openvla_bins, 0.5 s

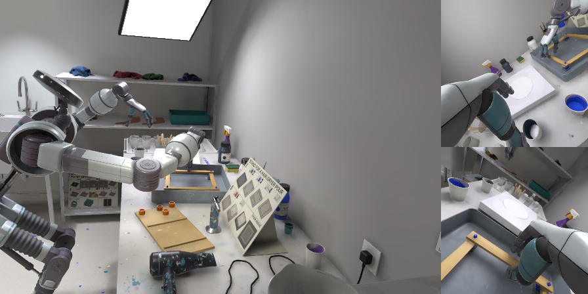R -187 116 2024, -6 95 30, -15 -30 94, 34, tips 21 30 153, 30 85 154, 6 85 155. L -535 -146 2246, -7 96 28, -99 -4 -13, 119, tips 21 14 152, 30 -130 154, 6 -130 154. Base. Camera 1560, 8 -96 -27

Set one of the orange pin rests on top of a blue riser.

112 132 49 125 134 131 74 128 128 128 128 128 128 128 128 128 128 128 128 128 128 128 255 128 128 128 128 128 128 128 128 128 128 128 128
